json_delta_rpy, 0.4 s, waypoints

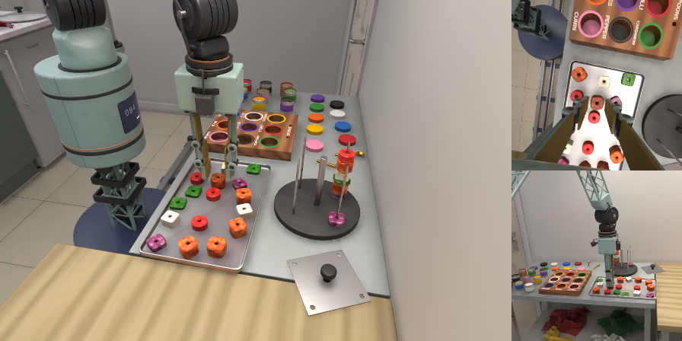R 572 -386 914, 0 0 -100, 100 4 0, 42. Camera 768 -981 1365, -14 79 -59, 98 18 1

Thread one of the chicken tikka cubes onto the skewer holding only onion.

{"arm": {"position": {"x": 0.3, "y": -0.2, "z": -8.1}, "rotation": {"roll": -0.1, "pitch": -0.1, "yaw": -0.1}}}
